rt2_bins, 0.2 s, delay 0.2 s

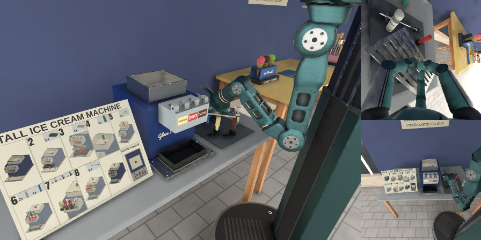R 303 -245 882, -6 -81 -58, -89 -22 39, 10, tips 0 -19 151, 0 0 148, -18 10 152. Base. Camera 432 731 1312, 4 -88 -47, -100 -8 5

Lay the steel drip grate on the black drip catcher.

0 117 162 126 126 119 115 255 128 128 128 128 128 128 128 128 128 128 128 128
